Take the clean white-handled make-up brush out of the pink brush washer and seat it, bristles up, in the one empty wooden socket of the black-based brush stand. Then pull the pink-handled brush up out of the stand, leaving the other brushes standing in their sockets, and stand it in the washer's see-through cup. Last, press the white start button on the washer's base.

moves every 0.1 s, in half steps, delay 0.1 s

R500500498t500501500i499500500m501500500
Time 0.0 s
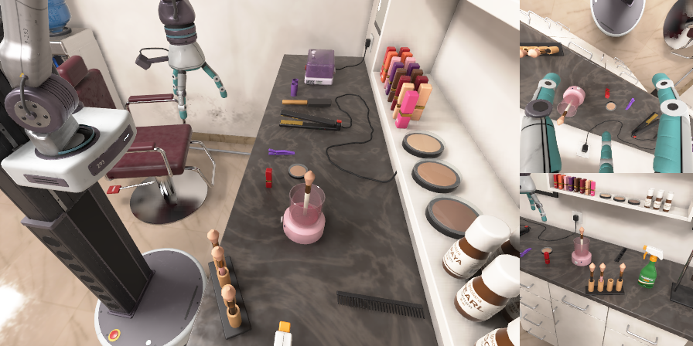C543 R459575395500600500519500598119t500431623i559534623m441534623e405501389

R511502491500498498500t500512500i490494500m510494500
R531508484502494494500
R556516474501488490500t500510499i491495499m509495499
R578522464499482486500t500506499i491495499m509495499
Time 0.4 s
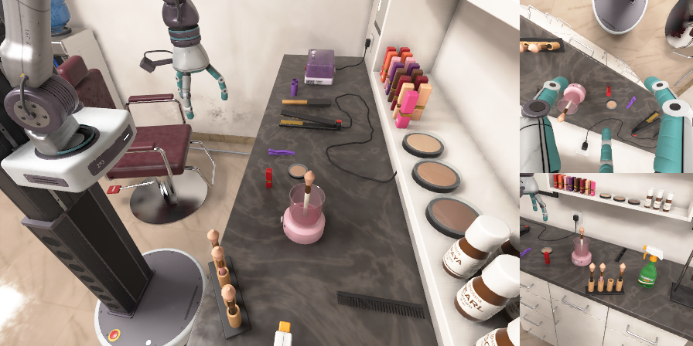C543 R463577394502600500516500599102t500442623i550529624m450529624e406502389

R591526457499478484500t500506500i490494500m510494500
R595526455497478482500t500505500i489494500m511494500
R595526455497476482500t500506500i489494500m511494500
R593526455495474480500t500507500i490494500m510494500
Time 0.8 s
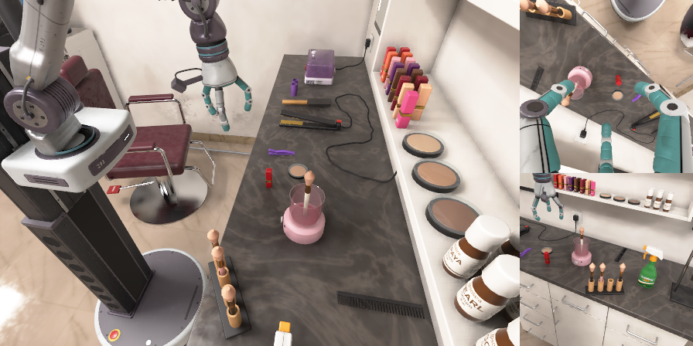C543 R482582386512599500502500600079t500450623i539522623m461522623e418508386

R593526453493474481500t500508500i490494500m510494500
R593526455493474481500t500509500i496498500m504498500
R593528455491472483500t500509500i496497500m504497500
R593530455489472483500t500511500i497498500m503498500
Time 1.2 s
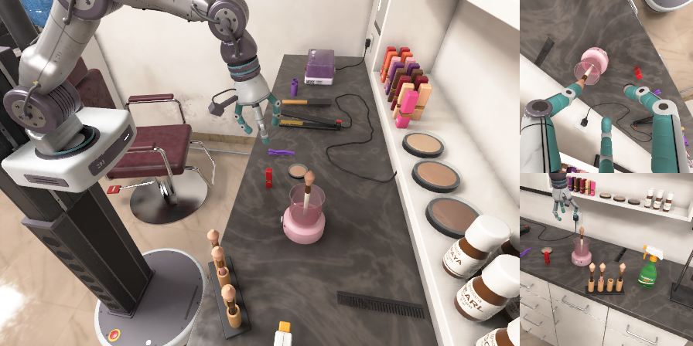C543 R501587378524597498484506599059t500460623i529517623m471517623e429517383

R587536457489474483500t500505499i490494498m510494498
R577546462489478485500t500504500i498499500m502499500
R558550472493486488500t500507499i492495498m508495498
R533548483496492494500t500503501i503502501m497502501
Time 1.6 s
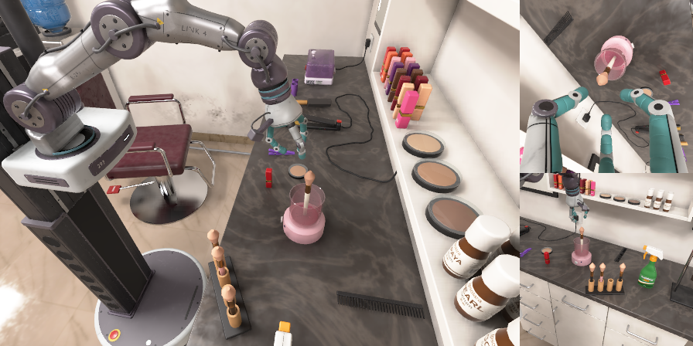C543 R518596370533594496469515594044t500468623i524514623m476514623e441532379

R514532493
R502514496
R498502498500500498500t500499500
hold
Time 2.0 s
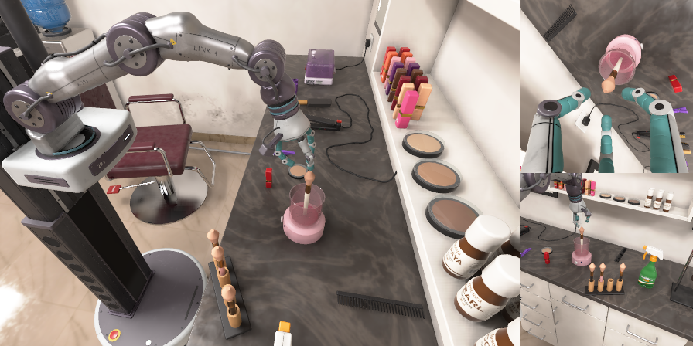C543 R521601369534594496467516593046t500470624i526515623m474515623e445539378

hold
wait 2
R496498496
hold
hold
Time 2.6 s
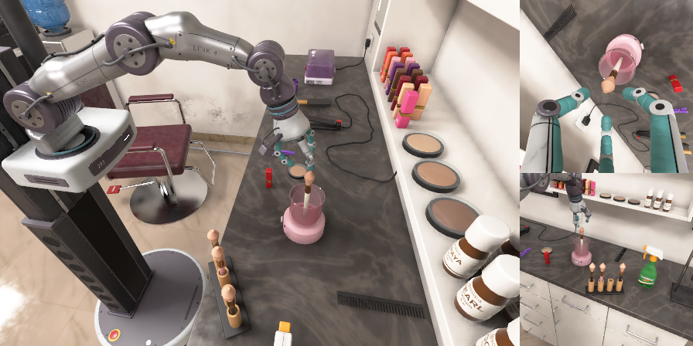C543 R521601369535594496467517593047t500469623i526515623m474515623e444539378

hold
R500514498
R504534498500500498500
R506550498
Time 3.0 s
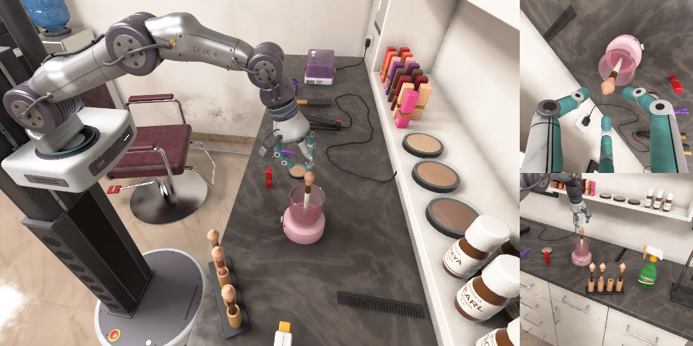C543 R521603369535594496467517593047t500469623i526515623m474515623e444539378

R508556497
R508560497
R508558497
R508548495
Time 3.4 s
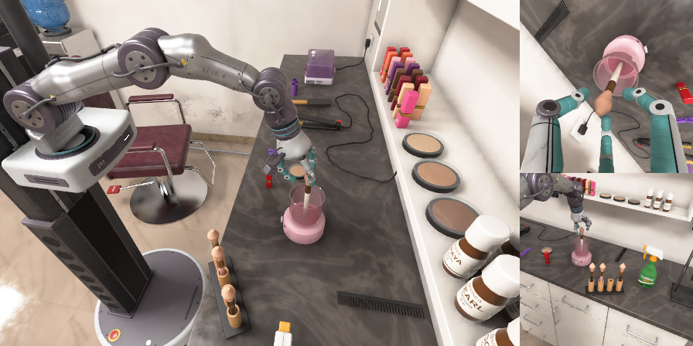C543 R523615369535593495467517593047t500469623i526515623m474515623e447545378

R506536496
R502520498
hold
hold
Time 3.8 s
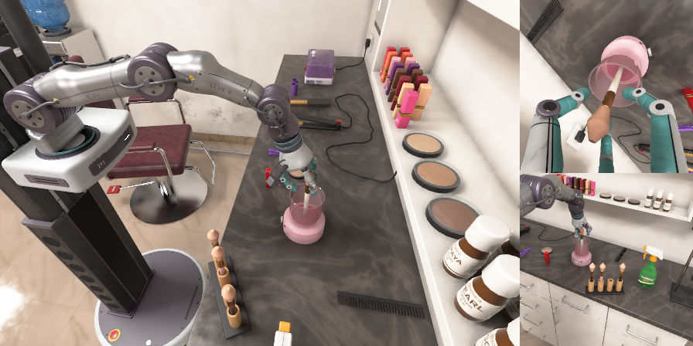C543 R524622368535593495467517593047t500469623i526515623m474515623e449552377

hold
Rt500512500i489494500m511494500
hold
Rt500513500i489493500m511493500
Rt500504499i496498498m504498498
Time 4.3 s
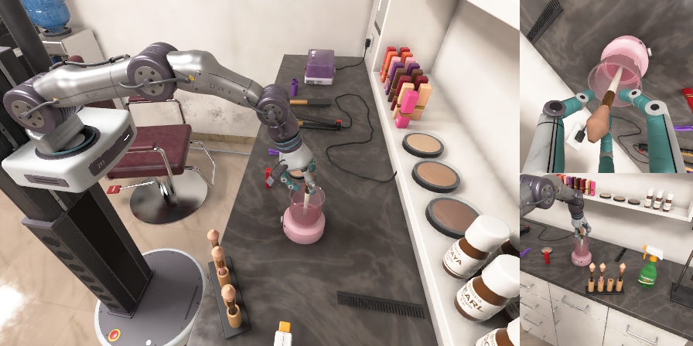C543 R524621369536593495467517593031t500478623i520511624m480511624e449551378

Rt500510496i487492494m513492494
Rt500503499i496498499m504498499
Rt500510496i488493494m512493494
Rt500516491i481489486m519489486
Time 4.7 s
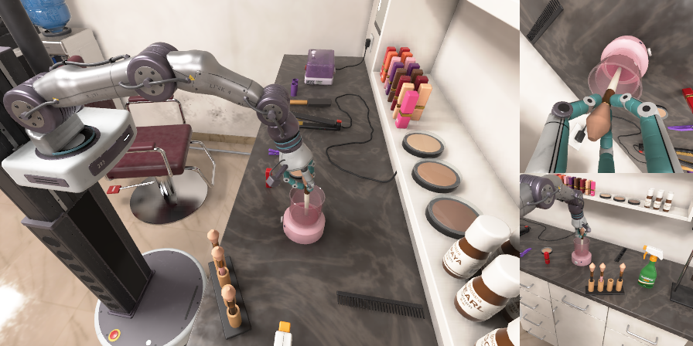C543 R524621369535593495467517593012t500486622i511506621m489506621e449551378

Rt500520488i477486481m524486481
Ri478487482m522487482
Ri478487483m522487483
hold
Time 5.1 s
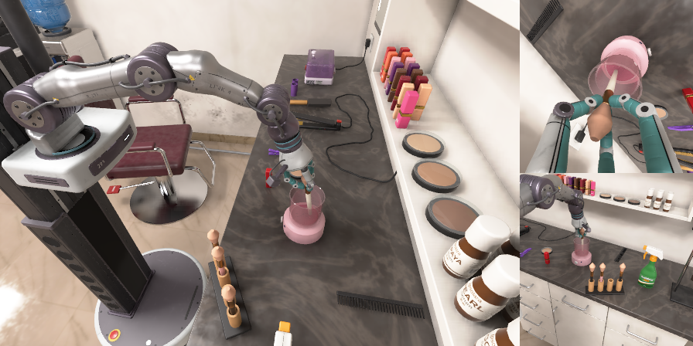C543 R524622369535593495467517593009t500488621i509505620m491505620e449551378

hold
R498474498
R496448498
R496418498
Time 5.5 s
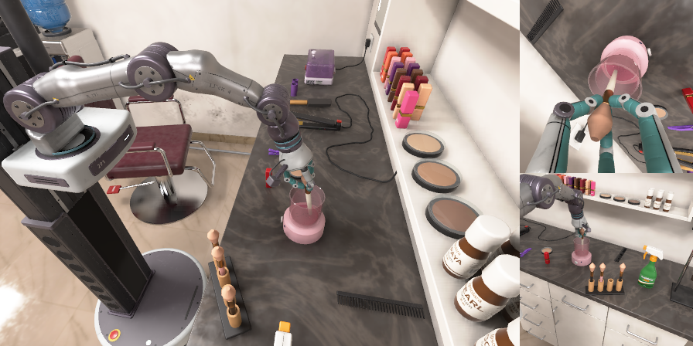C543 R524620369535593496467517593009t500488621i509505621m491505620e449551378

R494402496
R489392489500502496500
R478396480500504494500
R459416459500506496500
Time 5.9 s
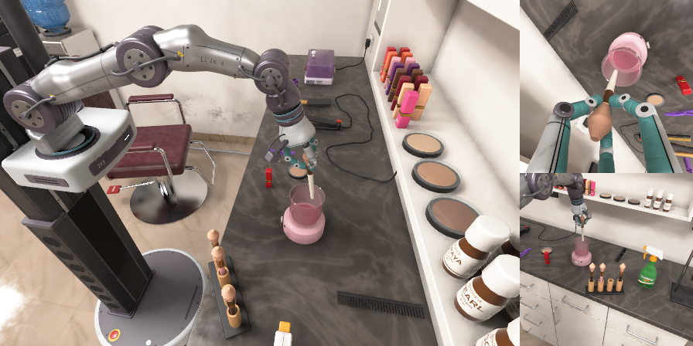C543 R524602368536593495468517593009t500488621i509505621m491505620e446543378

R441440438498508502500
R430468423498512506500
R425488415501514508500
R423498413501514510500
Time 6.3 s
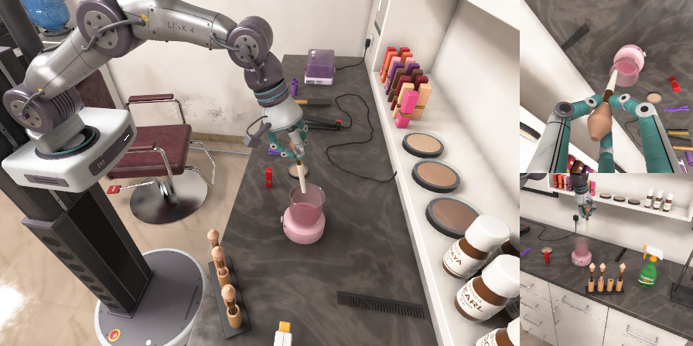C543 R514589358536593492473518595009t500488621i509505621m491505620e437528374

R423498413501514510500
R423498413501516510500
R423498413501516510500
R421500412503516510500
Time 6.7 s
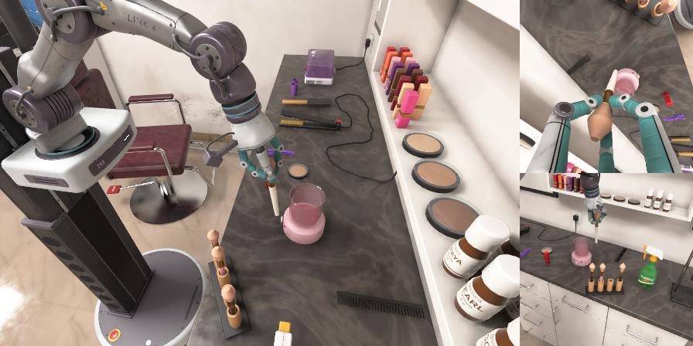C543 R499589341529595489482517597009t500488621i509505621m491505620e430521367

R421500412503518510500
R423500413503518510500
R428500419503516510500t500519488i479487483m521487484
R445506438502512506500
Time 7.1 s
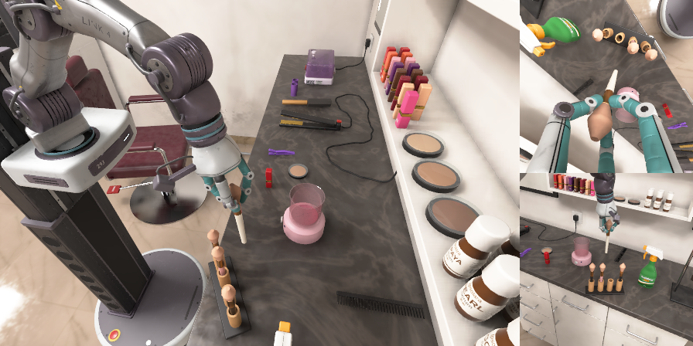C543 R484589325521597487493514599009t500488621i509505621m491505620e424519360

R463512459502510504500
R482510479
hold
hold
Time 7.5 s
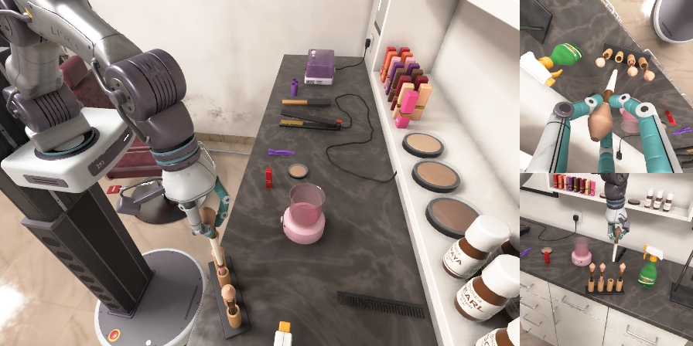C543 R476591316517598488499513599009t500488621i509505621m491505620e421519355

Ri479487483m521487483
hold
R498512500500502500500i479487483m521486483
R498536498502508500500i479487483m521486483
R500564498502512500500i479487483m521486483
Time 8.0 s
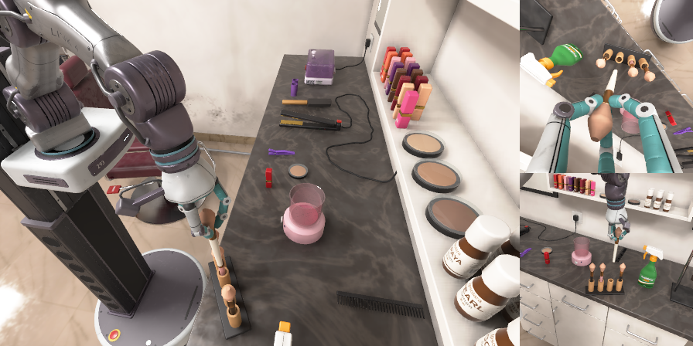C543 R476591316517598487499513599009t500488621i509505621m491505620e421519355

R500588498502514498500i479487483m521486483
R500594498502510498500i479487483m521486483
R500590498i479487483m521486483
R498574500i479487483m521486483
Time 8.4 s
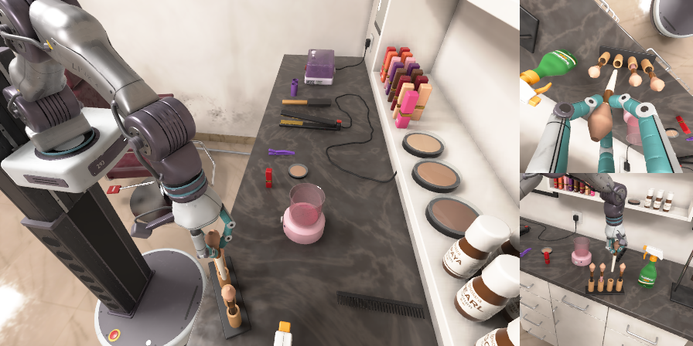C543 R477607316517598488508511599009t500488621i509505621m491505620e425525352

R498556500i479487483m521486483
R498548500i479487483m521486483
R498552500i479487483m521486483
R498556500i479487483m521486483
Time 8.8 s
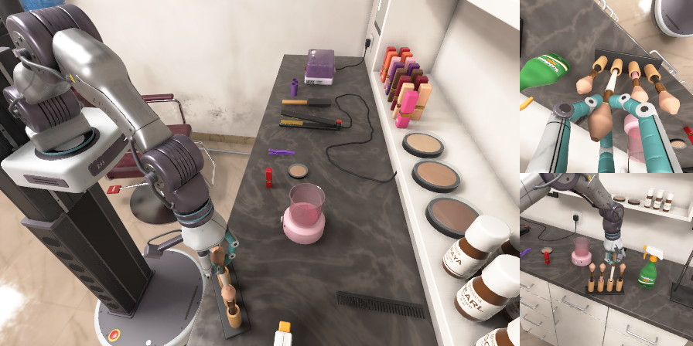C543 R477620316517598488508511599009t500488621i509505621m491505620e429531350

R500554500i479487483m521486484
R500546500i479487483m521486484
R498534500i479487483m521486484
R498520500i479487483m521486483
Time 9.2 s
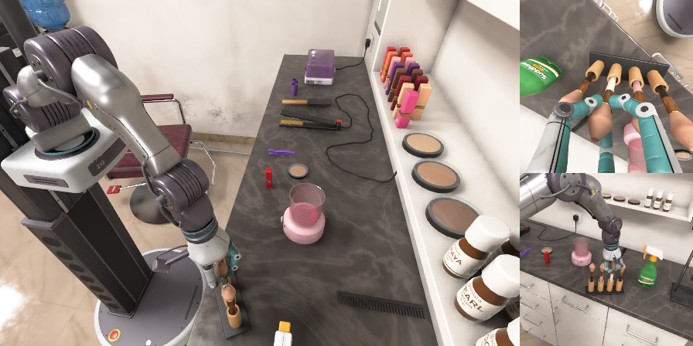C543 R477631316517598488508511599009t500488621i509505621m491505621e432537348

Ri479487483m521486483
Ri479487483m521486483
Ri479486483m521486483
Ri479486483m521486483
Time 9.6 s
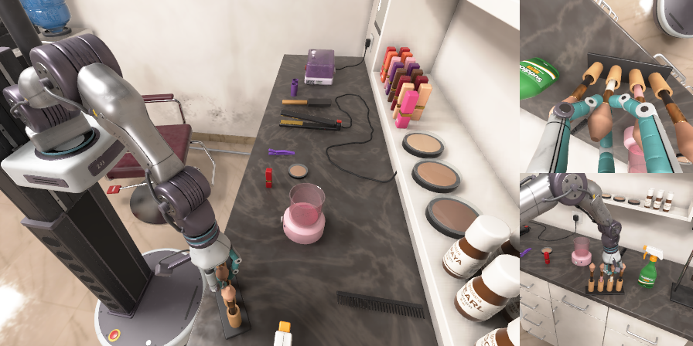C543 R477634316517598488508511599009t500488621i509505621m491505621e432539347

Rt500515491i484489488m516489488
Rt500505498i494496497m506496497
Rt500499500i501500500m499500500
Rt500498500i501501500m499501500
hold
